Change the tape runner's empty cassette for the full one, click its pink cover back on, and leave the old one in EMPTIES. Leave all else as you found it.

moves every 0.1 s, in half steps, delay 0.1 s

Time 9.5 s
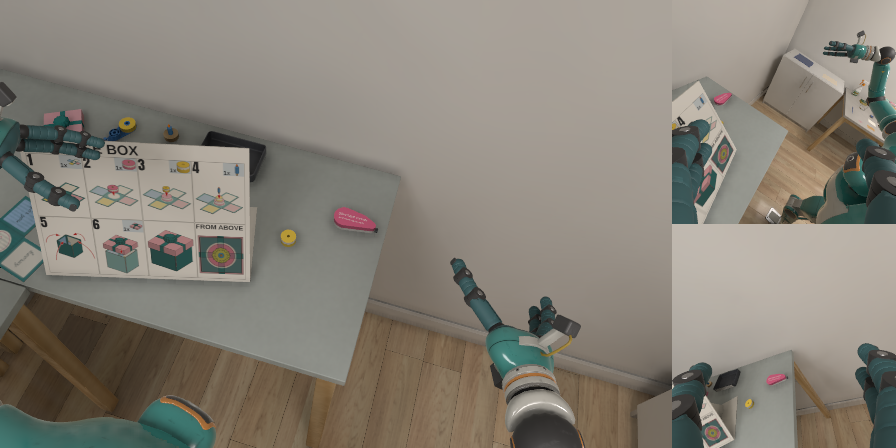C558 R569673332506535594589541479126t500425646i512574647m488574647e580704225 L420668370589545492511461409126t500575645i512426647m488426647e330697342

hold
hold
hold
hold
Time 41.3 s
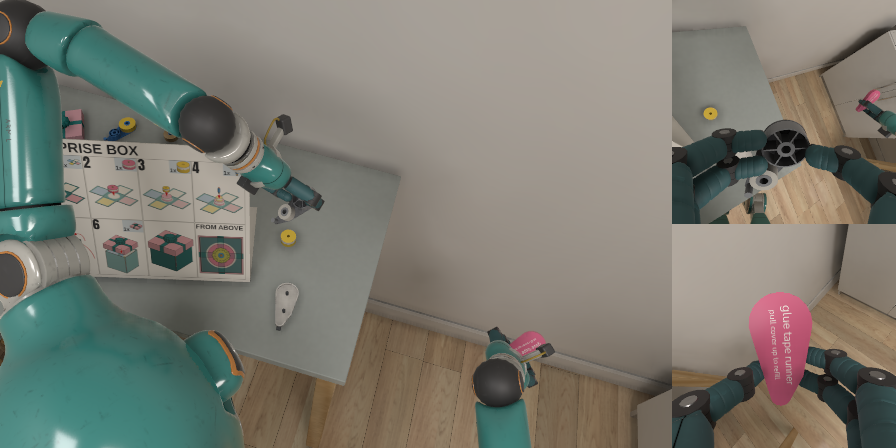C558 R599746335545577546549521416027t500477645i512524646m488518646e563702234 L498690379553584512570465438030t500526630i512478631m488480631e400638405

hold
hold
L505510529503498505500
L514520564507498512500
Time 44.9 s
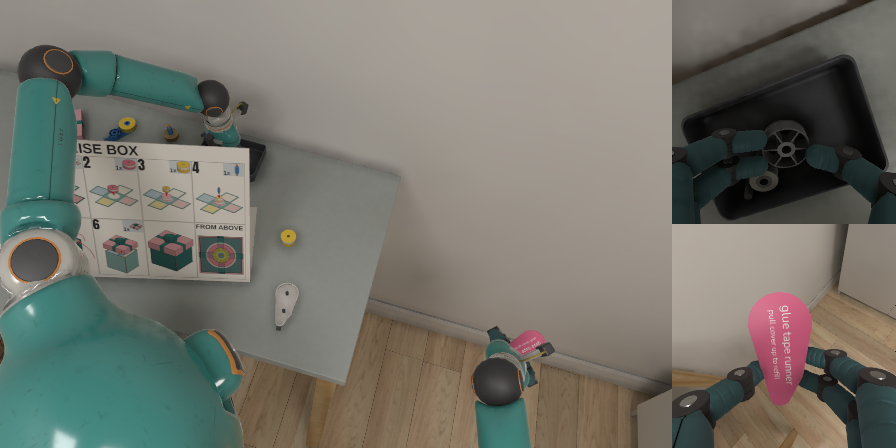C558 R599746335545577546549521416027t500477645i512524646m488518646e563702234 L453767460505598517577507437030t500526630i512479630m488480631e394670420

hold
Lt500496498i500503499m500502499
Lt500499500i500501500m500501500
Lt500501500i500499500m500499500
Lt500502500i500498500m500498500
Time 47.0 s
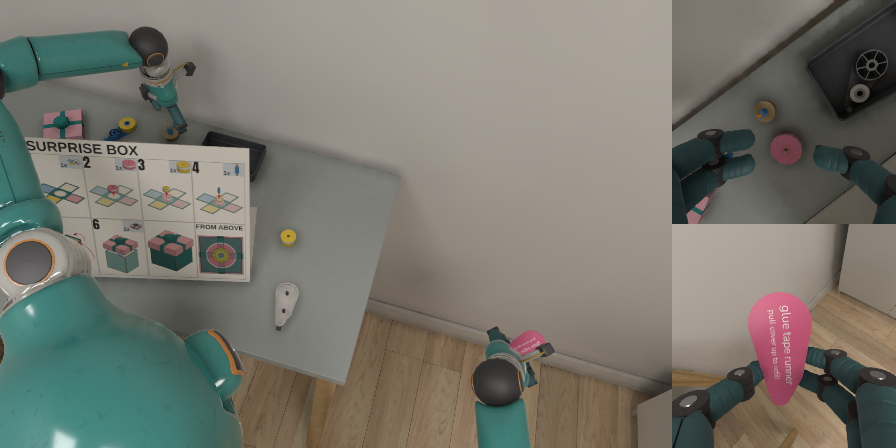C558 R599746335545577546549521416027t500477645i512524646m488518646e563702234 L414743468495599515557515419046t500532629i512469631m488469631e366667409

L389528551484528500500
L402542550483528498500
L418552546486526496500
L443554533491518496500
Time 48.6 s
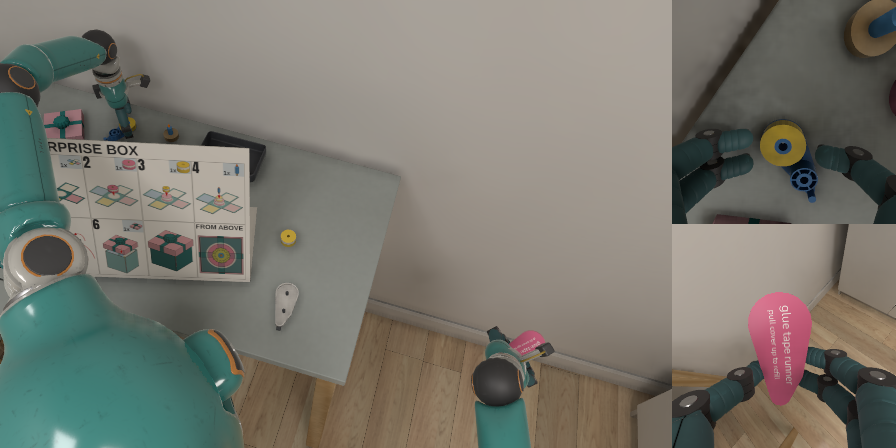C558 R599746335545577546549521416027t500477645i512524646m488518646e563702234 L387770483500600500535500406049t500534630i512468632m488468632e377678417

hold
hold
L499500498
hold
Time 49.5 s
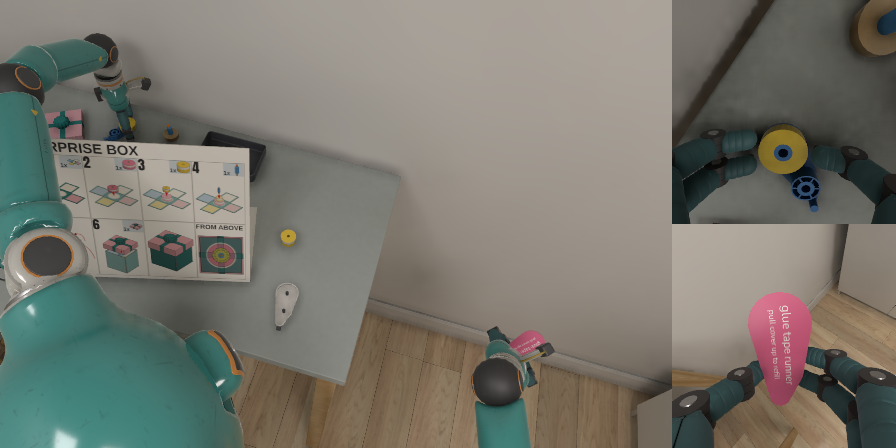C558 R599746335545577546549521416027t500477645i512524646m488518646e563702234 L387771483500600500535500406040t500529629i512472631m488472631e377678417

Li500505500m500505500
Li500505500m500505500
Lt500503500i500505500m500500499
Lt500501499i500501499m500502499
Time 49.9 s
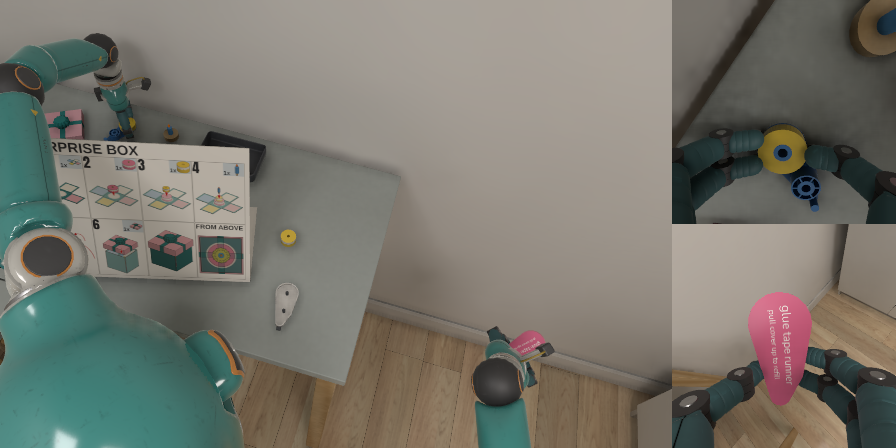C558 R599746335545577546549521416027t500477645i512524646m488518646e563702234 L387771483500600500535500406032t500526630i512477631m488476631e377678417

Lt500498498i500502498m500503498
Lt500494497i500502498m500505498
Lt500496499i500501499m500503499
Lt500495499i500503500m500504499
hold
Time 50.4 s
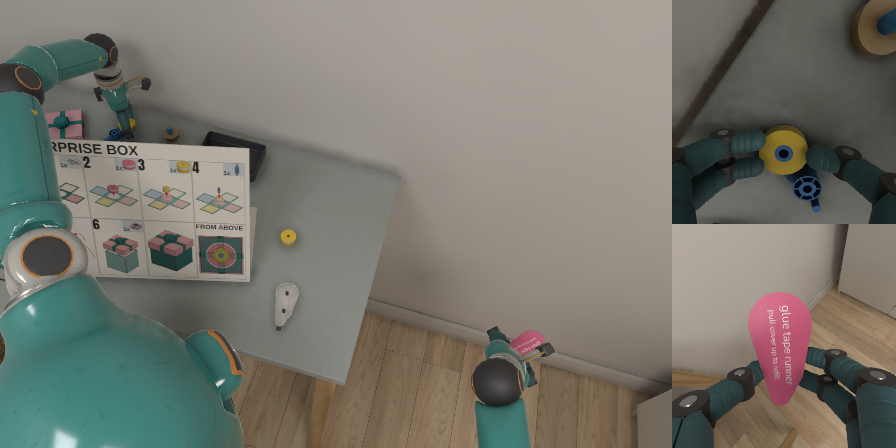C558 R599746335545577546549521416027t500477645i512524646m488518646e563702234 L387771483500600500535500406031t500525629i512478630m488477630e377678417

L502496499m500505499
L502474492501498502500i500504499
L509448481501494502500t500495498
L529430467505484504500t500494498m500505499
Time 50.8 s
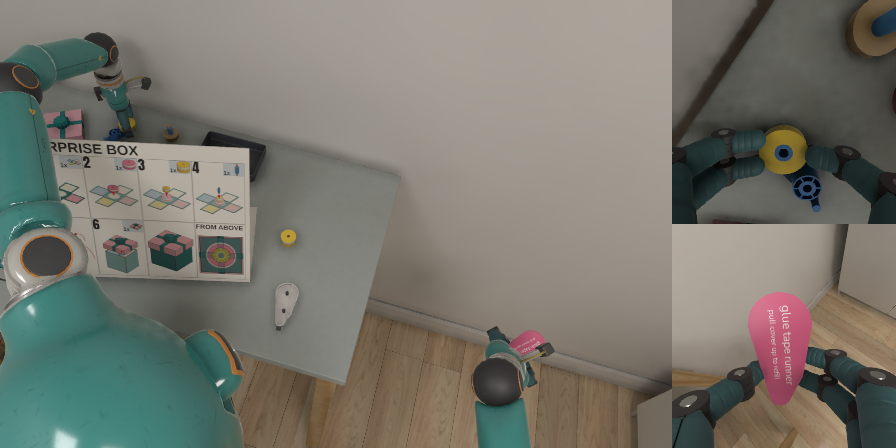C558 R599746335545577546549521416027t500477645i512524646m488518646e563702234 L388767482499600501536501407031t500525629i512478631m488477630e373674415

L553424455508476507500i500504499
L573424450510468508500m500506498
L586430450511466507500t500493497i500505498
L597440452510468506500
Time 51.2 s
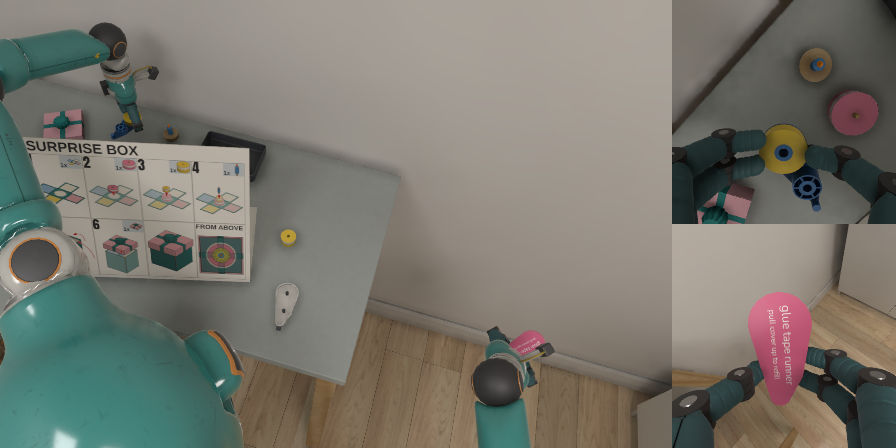C558 R599746335545577546549521416027t500477645i512524646m488518646e563702234 L401751472494600507553509416030t500525630i512478631m488477631e365668409

L606448455507472505500
L613458460505478504500m500507497
L618464464503484501500e565478524
L619472465502488499500e577474525
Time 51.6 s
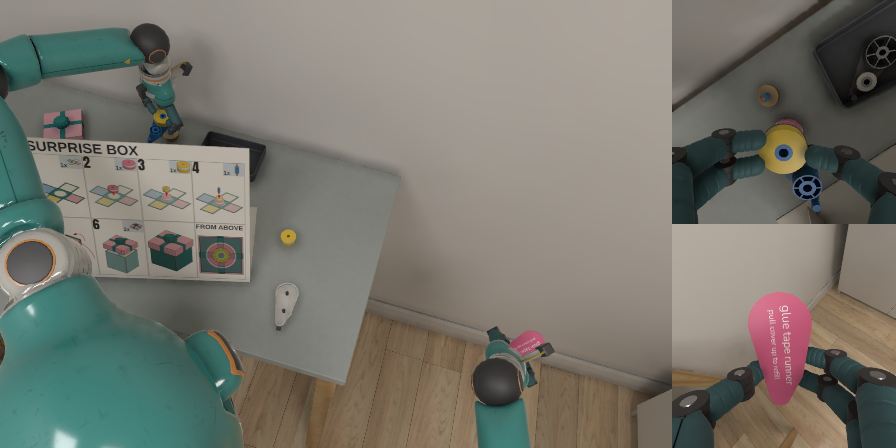C558 R599746335545577546549521415027t500477645i512524646m488518646e563702234 L424740463488599512567517428030t500525630i512478631m488477631e375664413

L621474466501490497500
L622478471501490497500
L623480472501492497500
L621482473498494497500
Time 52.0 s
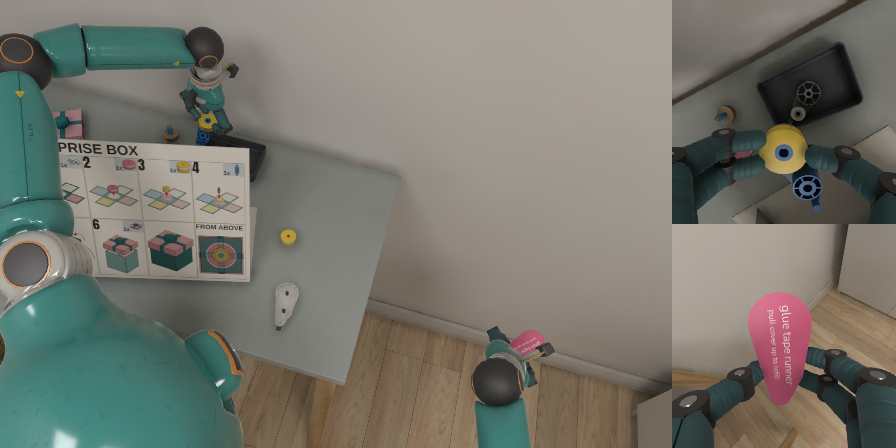C558 R599746335545577545549521415027t500477645i512524646m488518646e563702234 L451734456489599513573517434030t500525630i512478631m488478631e395660417

L623482472498494497500
L623482472501494497500e606490496
L620482472501494497500
L619482465500494496500
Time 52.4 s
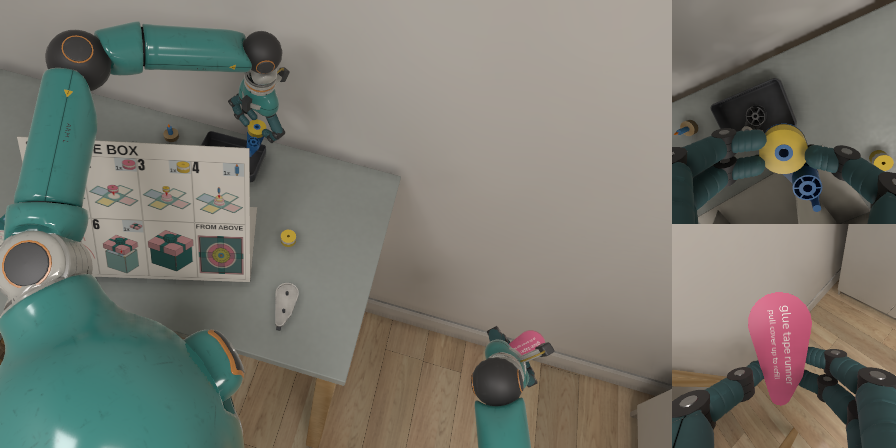C558 R599746335545577545549521415027t500477645i512524646m488518646e563702234 L478730450490599512576515437030t500525630i512478631m488478631e418659417

L615488456500494496500
L605498438498496497500
L590508420498496497500
L564518403498496497500e545494478
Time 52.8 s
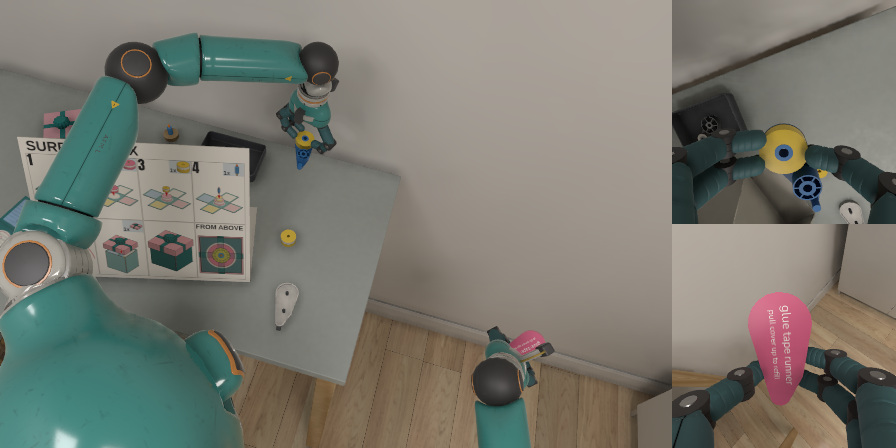C558 R599746335545577545549521415027t500477645i512524646m488518646e563702234 L503729439492599511579513440030t500525630i512478631m488478631e438661412

L537528388495498496500e521488485
L506538383495500496500
L484542385495500496500
L471544387495500496500
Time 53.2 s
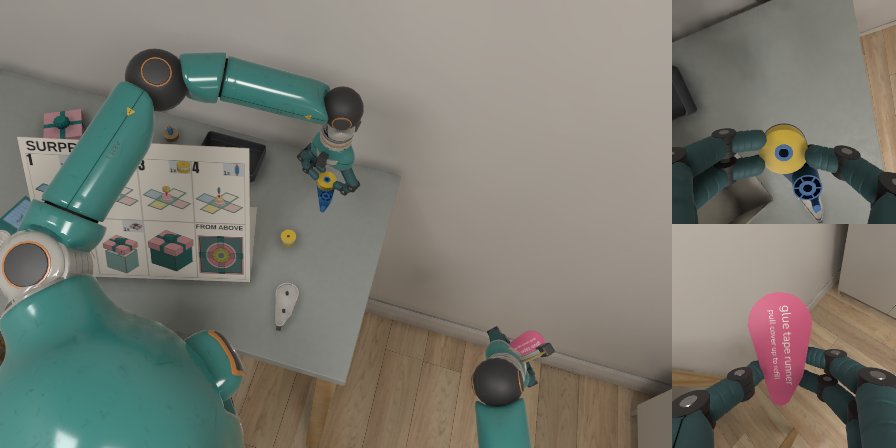C558 R599746335545577546549521416027t500477645i512524646m488518646e563702234 L509736414494599508580509441030t500525630i512478631m488478631e439658410

L466546390494502497500
L463548389494502497500e501496497
L463548389494502497500e511494491
L465546396495502499500
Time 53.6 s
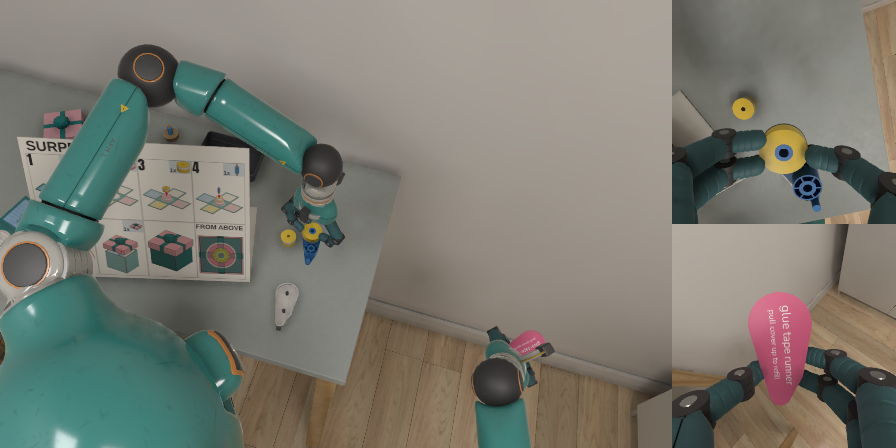C558 R599746335545577546549521416027t500477645i512524646m488518646e563702234 L502746389498600505580505440030t500525630i512478631m488478631e439657409

L466548402495500499500
L470546409495500499500
L472544417495502499500
L478542434
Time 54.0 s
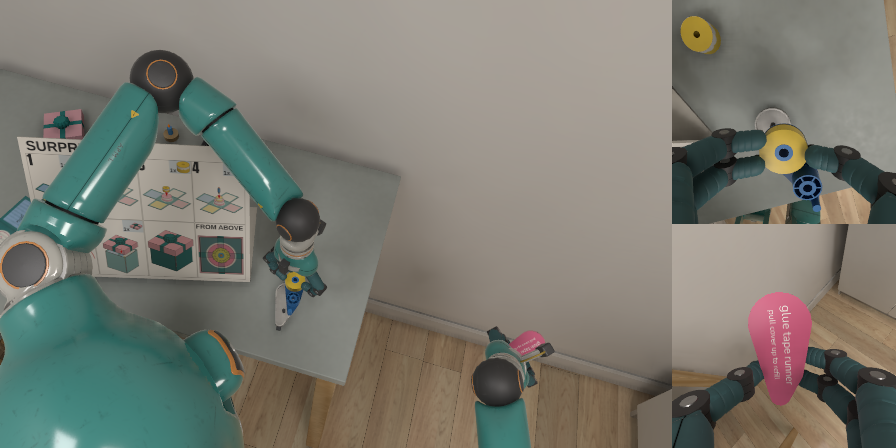C558 R599746335545577546549521416027t500477645i512524646m488518646e563702234 L495756368499600502579502439030t500525630i512478631m488478631e446659407

L484538454497500499500
L492522475
hold
L500500500
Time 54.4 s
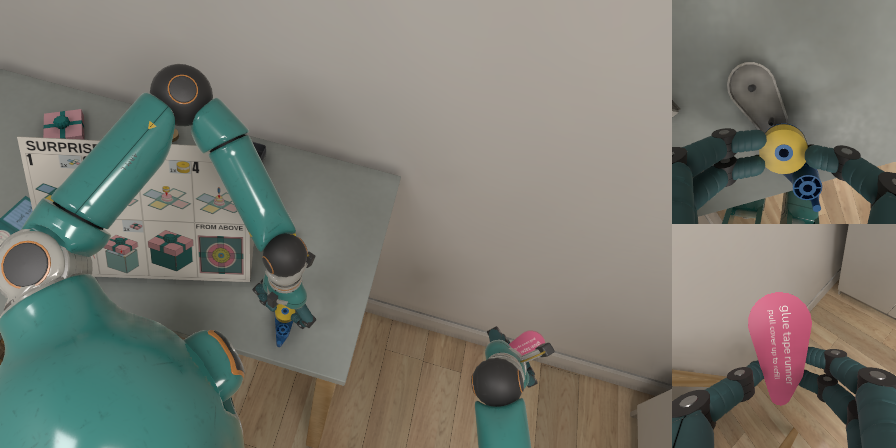C558 R599746335545577546549521416027t500477645i512524646m488518646e563702234 L492763359499600500579500439030t500525630i512478631m488478631e450662405

hold
hold
hold
L500502521502502499500
L503504540502504499500
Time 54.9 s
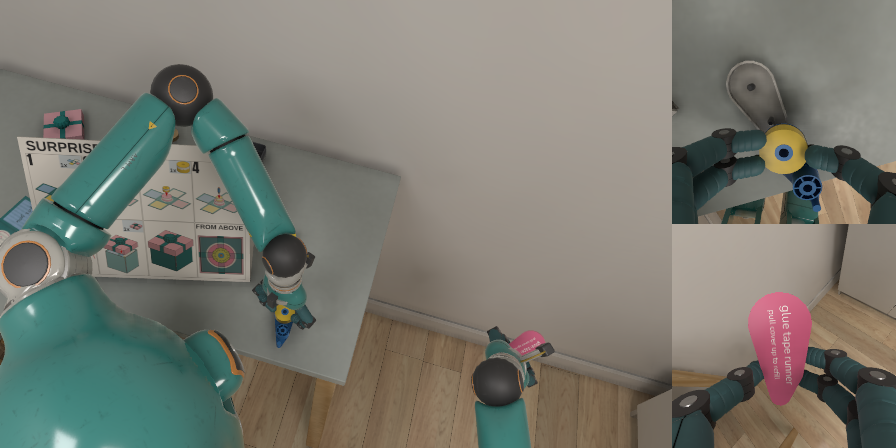C558 R599746335545577546549521416027t500477645i512524646m488518646e563702234 L492763361500600500579500438030t500525630i512478631m488478631e449662406

L502508547501506497500e477500516
L501508546502506496500e479500512
L501508541503504498500
L500510535503504498500
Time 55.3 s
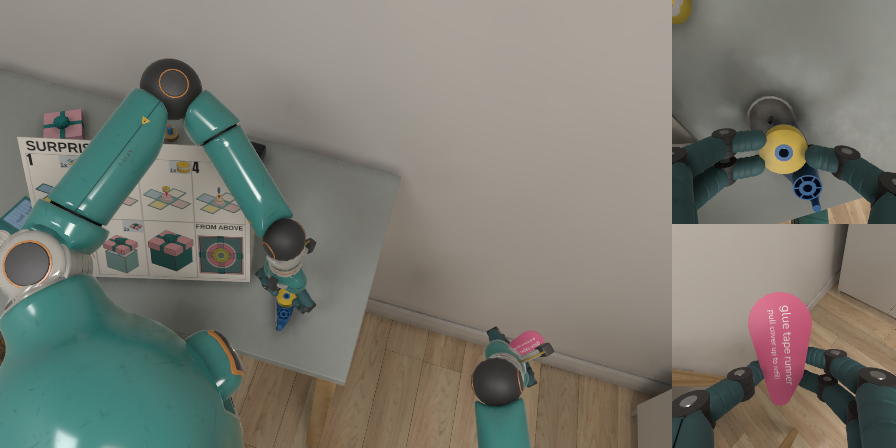C558 R599746335545577546549521416027t500477645i512524646m488518646e563702234 L492764371502600502576500435030t500525630i512478631m488478631e444662409

L500518523
L502520511
L502522503
L500522500
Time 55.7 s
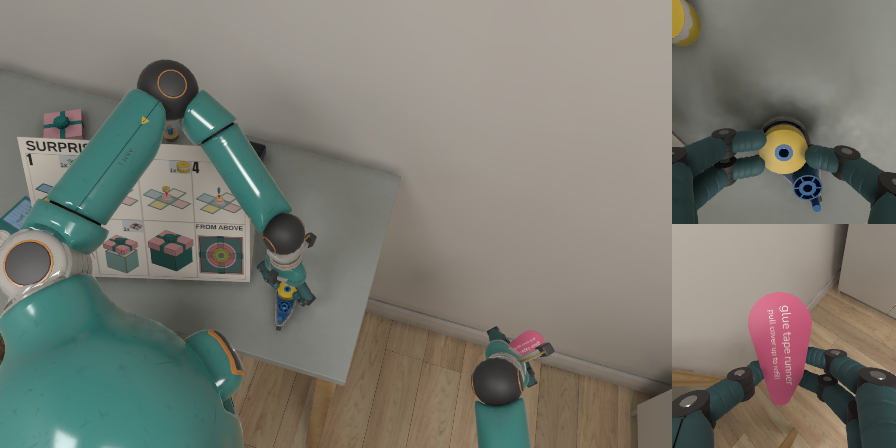C558 R599746335545577546549521416027t500477645i512524646m488518646e563702234 L492769374502600502575500434030t500525630i512478631m488478631e444665410

L500514500
hold
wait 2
Lt500495498i500504499m500505498
Lt500498500i500501500m500502500
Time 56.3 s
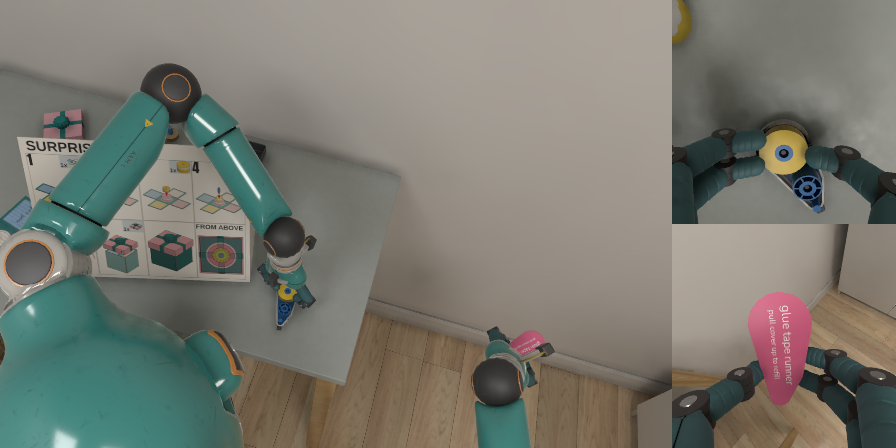C558 R599746335545577546549521416027t500477645i512524646m488518646e563702234 L492770374502600502575500434032t500526630i512478631m488477631e445666410

Lt500501500i500499500m500499500
Lt500502500i500498500m500498500
Lt500504500i500496500m500496500
Lt500505500i500495500m500495500
Lt500507500i500492500m500493500
Lt500504500i500494500m500495500
hold
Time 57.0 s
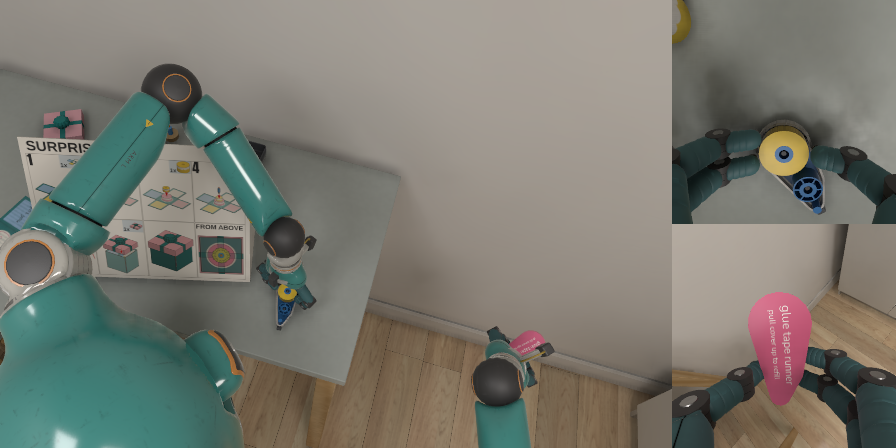C558 R599746335545577546549521416027t500477645i512524646m488518646e563702234 L492771374502600502575500434044t500532630i512472631m488471631e445667410

hold
L500496500t500499500
L501476502
L501452506501500497500
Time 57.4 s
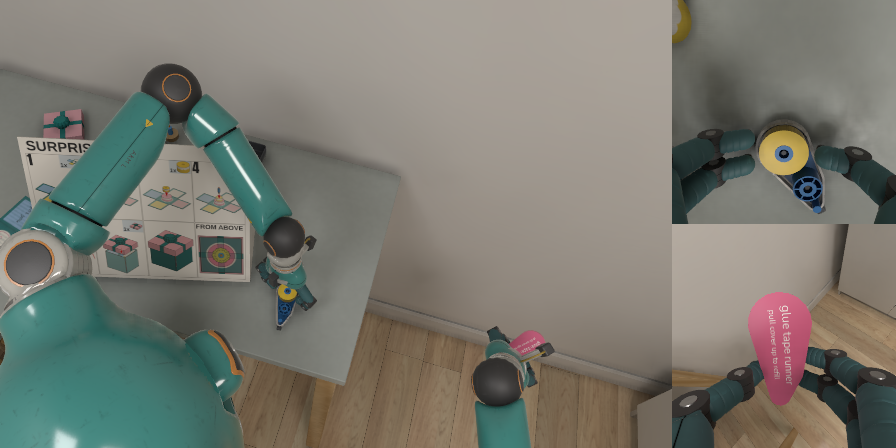C558 R599746335545577546549521416027t500477645i512524646m488518646e563702234 L492770374502600502575500434046t500533629i512469631m488469631e444665410

L504436519505500493500
L510430533506502487500e455454503
L517428548509502481500e445456504
L519428561512500477500e437462507
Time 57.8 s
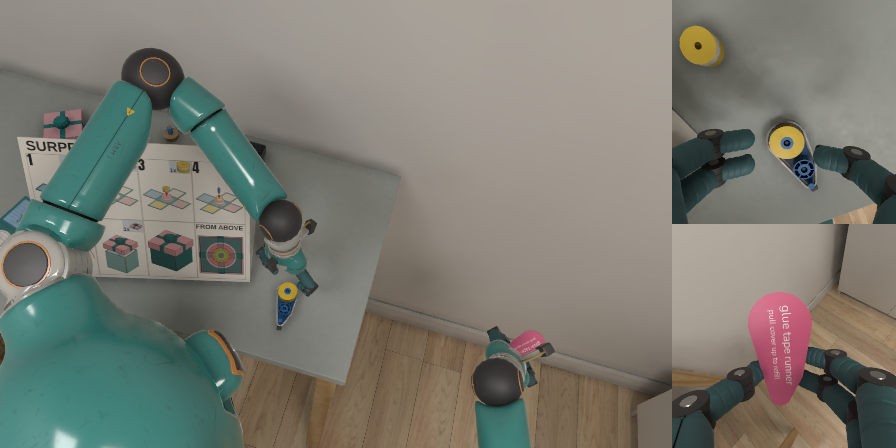C558 R599746335545577546549521416027t500477645i512524646m488518646e563702234 L494755380510599506575497434046t500532629i512469631m488469631e434656411

L522430570514500473500
R494502501498498501500 L525432578515500470500
R473502509491494501500 L527430582516500468500
R447504517484486500500 L526430584518500467500
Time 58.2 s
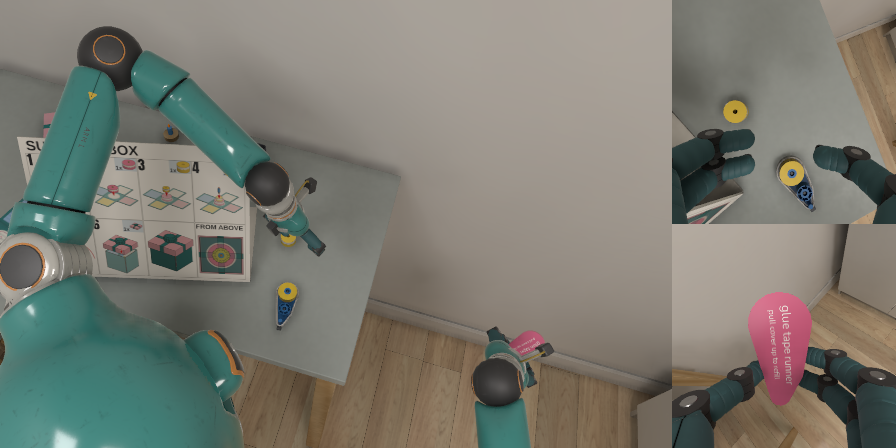C558 R598746335544578545550520416027t500477645i512524646m488518646e563702235 L500740396530594516573488433046t500532629i512469631m488469631e418652414

R416508526478478501500 L527432586518500467500
R395510531471472503500 L527434582516500468500e444496503
R386512534468470505500 L520446567513500474500
R386512534468468505500 L514462548509500481500
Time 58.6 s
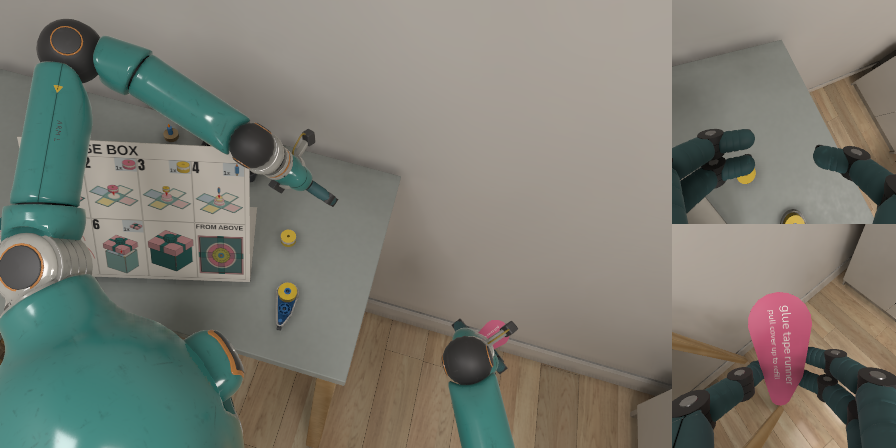C558 R578748341536586537564506423027t500477645i512524646m488518646e565703247 L506725414552581527569479431046t500532629i512469631m488469631e406651414

R386512534471466505500 L508480525
R387512536472466507500
R388512535473466509500
R386512534474466511500
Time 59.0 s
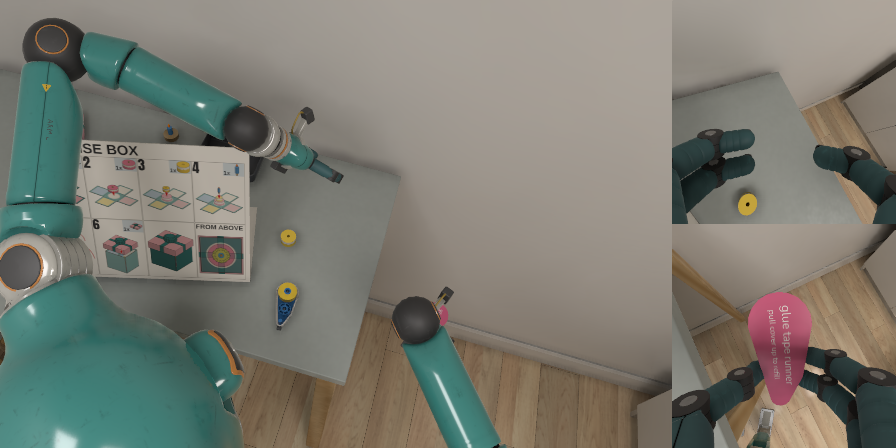C558 R553751349524594525581494442027t500477645i512523646m488518646e564704267 L508721419557577529568477430046t500532629i512469631m488469631e405652415

R386512534475466512500
R386510534476464514500
R387512536479464515500
R392512533480466514500
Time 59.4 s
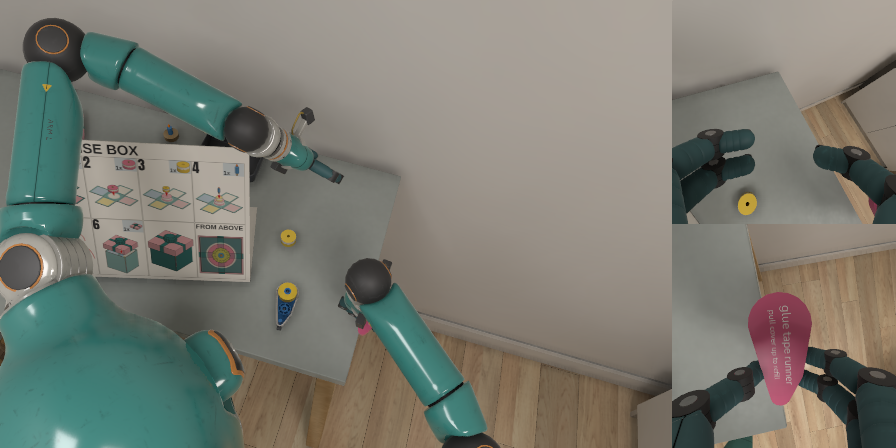C558 R527754356511599511594493467027t500477645i512523646m488518646e557706288 L508721419557577529568477430046t500532629i512469631m488469631e405652415

R411510526484472512500
R437506518490480511500
R467502510497490506500
hold
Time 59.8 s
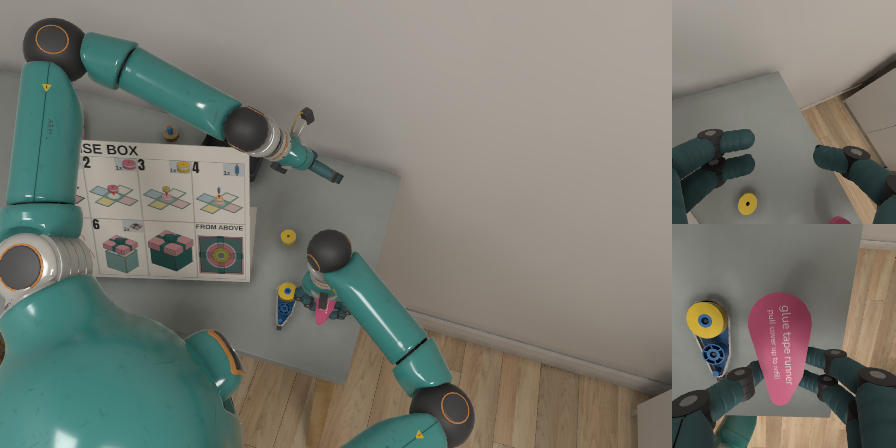C558 R510756361502600501599498486027t500477645i512523646m488518646e551707299 L508721419557577529568477430046t500532629i512469631m488469631e405652415

hold
R502500499500500500500
R496502500
R475506505
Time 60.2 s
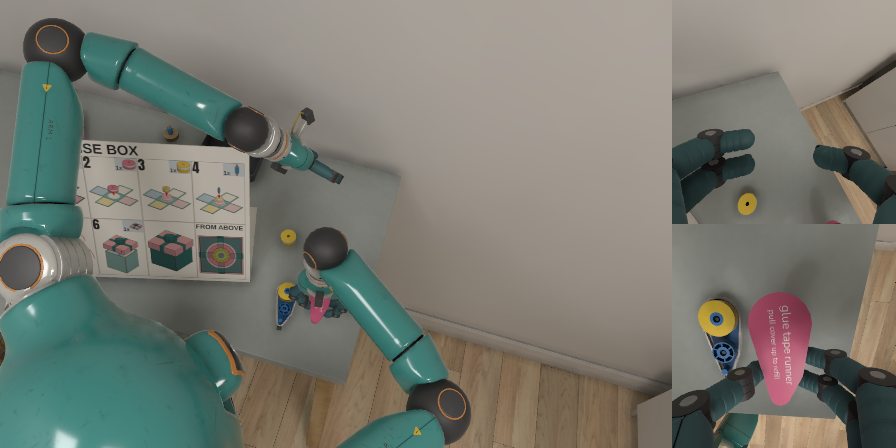C558 R509756361502600501599499487027t500477645i512523646m488518646e551707299 L508721419557577529568477430046t500532629i512469631m488469631e405652415

R454512508499500503500
R441516509
R441520509497500502500
R449522509
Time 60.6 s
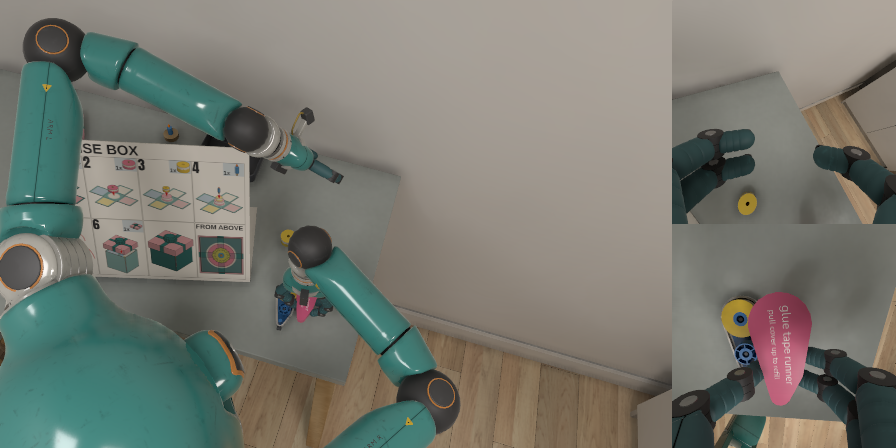C558 R499759362500600501599500487027t500477645i512523646m488518646e545709306 L508721419557577529568477430046t500532629i512469631m488469631e405652415

R460526507499498503500
R479530503
R493530500
R498528501
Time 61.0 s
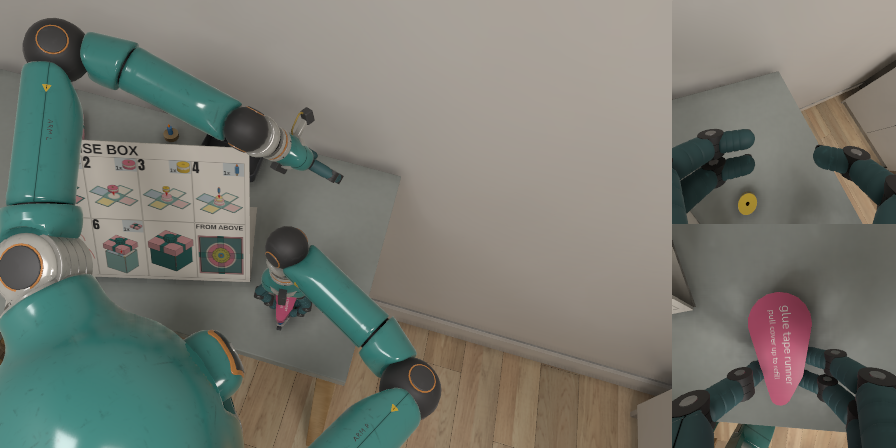C558 R492765364499600499599501488027t500477645i512523646m488518646e542713308 L508721419557577529568477430046t500532629i512469631m488469631e405652415

R500526500
R502528499
R500536500 L501502502
R500534500t500534482i500473490m500475489
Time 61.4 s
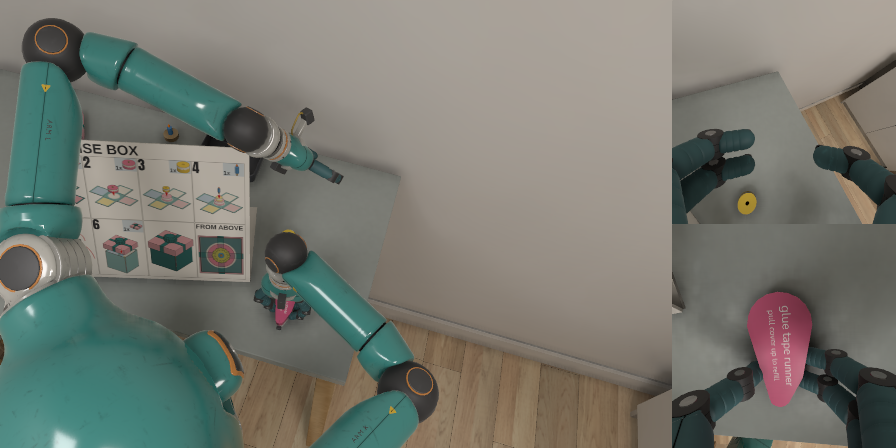C558 R492768364499600500599501488026t500476645i512523644m488517645e542714307 L507721418557577529568477430046t500532629i512469631m488469631e405652415

R502502503500500500500 L502502503
hold
hold
R500504500
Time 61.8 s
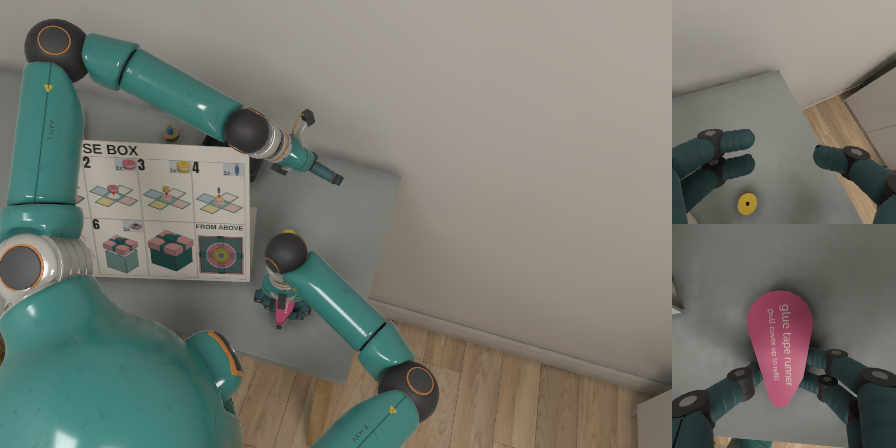C558 R492768364499600500599501488026t500477644i512523645m488517645e542714308 L508722419557577529568477430046t500532629i512469631m488469631e405652415

hold
Rt500532484i500474491m500476490
Rt500517494i500487497m500488496
Rt500499500i500500501m500500501
Rt500498500i500501500m500501500
